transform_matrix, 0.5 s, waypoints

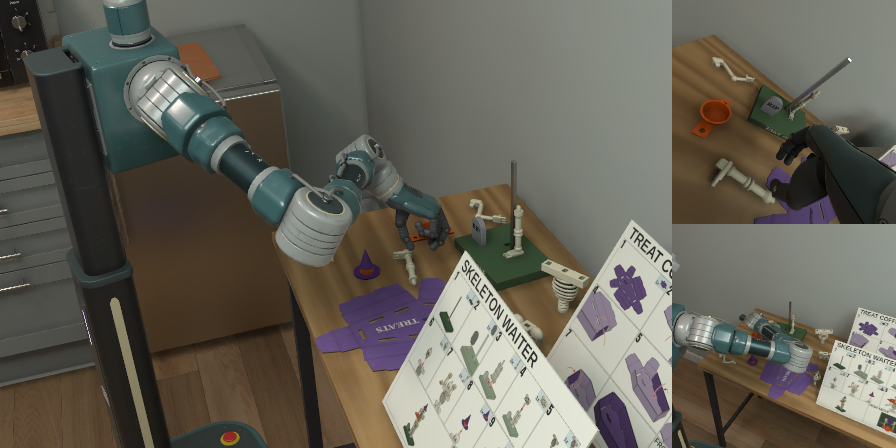R 465 -281 893, -3 -8 -100, 92 -38 0, 27, tips 16 26 124, 24 68 125, 6 68 125, -10 40 66, -22 39 60. Base. Camera -353 -1643 1903, 36 78 -51, 88 -47 -8
matrix: 0.382 0.924 -0.034 0.465 0.920 -0.383 -0.083 -0.281 -0.090 0.001 -0.996 0.893; gripper: 0.027; thumb: 0.016 0.026 0.124; index: 0.024 0.068 0.125; middle: 0.006 0.068 0.125; ring: -0.010 0.040 0.066; little: -0.022 0.039 0.060
base: 0.000 0.000 0.000

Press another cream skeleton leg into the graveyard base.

matrix: 0.397 0.916 0.051 0.440 0.909 -0.400 0.114 -0.282 0.125 0.001 -0.992 0.873; thumb: 0.015 0.025 0.124; index: 0.024 0.068 0.126; little: -0.021 0.039 0.060
